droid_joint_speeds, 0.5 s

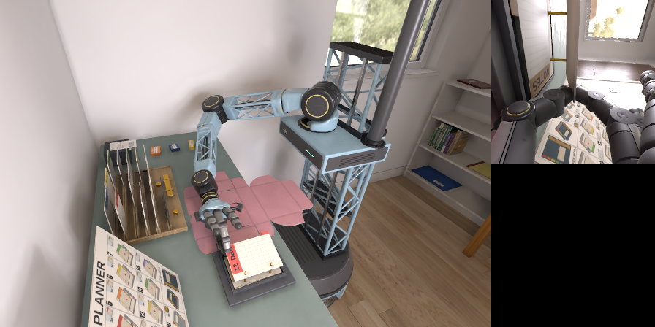R joints 48 103 69 117 -5 16 -108, 578 364 77, 1 99 -11, 1 11 99, 0, tips 0 -11 175, 30 99 175, 0 8 178, -30 99 175. Torso joints 505. Base. Camera 728 865 717, -31 -78 -55, -94 35 3

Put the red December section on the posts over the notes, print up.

[-0.04, -0.09, -0.02, 0.02, 0.01, -0.05, 0.04, 1.00, 0.000, 0.000, 0.000, 0.000, 0.000, 0.000, 0.000, 0.000, 0.000, 0.000, 0.000, 0.000, 0.000, 0.000, 0.000, 0.000]
